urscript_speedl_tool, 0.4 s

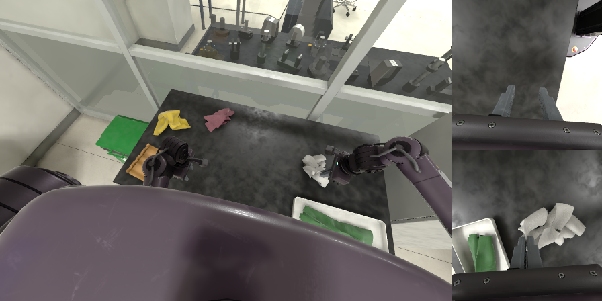R 401 658 240, -11 98 14, 47 -7 88, 2. L -159 672 250, 0 100 0, -29 0 -96, 39. Base. Head 15 62. Camera 1618, 0 88 47, 100 0 0

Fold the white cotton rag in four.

speedl(in_tool([0.082, 0.014, -0.139, -0.13, 0.31, -0.07]), a=5) # right
rq_move(255) # right
speedl(in_tool([0.000, 0.000, 0.000, 0.00, 0.00, 0.00]), a=5) # left
rq_move(164) # left
set_base([0.000, 0.000, 0.000])
set_head([0.00, 0.00])
